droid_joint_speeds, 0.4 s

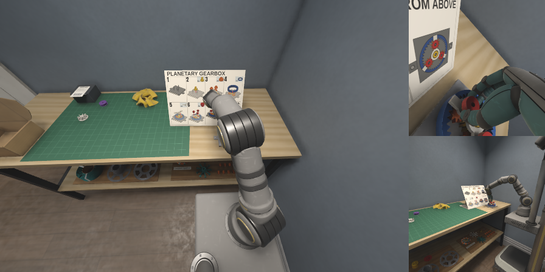R joints -30 31 -21 92 -27 70 114, 500 1 65, 1 1 -100, -2 -100 -1, 18, tips 14 23 105, 20 54 106, 5 54 105. Torso joints 450. Base. Camera 14 156 614, 61 -2 -79, -4 -100 0

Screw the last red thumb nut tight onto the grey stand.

[-0.01, 0.00, 0.00, -0.01, 0.00, 0.01, 0.00, 0.77, -0.007, -0.028, 0.006, 0.002, 0.018, 0.004, 0.000, 0.015, 0.005, 0.000, 0.000, 0.000, 0.000]
